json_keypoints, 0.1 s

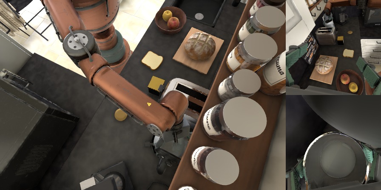R 706 -751 162, 24 -47 -85, -86 -51 4, 119. L 578 58 473, 8 -88 -48, -90 14 -41, 138. Camera 608 -751 838, -13 28 -95, 96 26 -6
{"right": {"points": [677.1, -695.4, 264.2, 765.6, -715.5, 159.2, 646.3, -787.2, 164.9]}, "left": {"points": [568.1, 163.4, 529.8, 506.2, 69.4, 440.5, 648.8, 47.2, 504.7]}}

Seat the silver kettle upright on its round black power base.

{"right": {"points": [676.4, -694.2, 268.5, 758.6, -718.1, 163.8, 651.6, -782.4, 168.9]}, "left": {"points": [567.1, 164.6, 530.0, 505.3, 70.6, 440.7, 647.8, 48.4, 505.2]}}
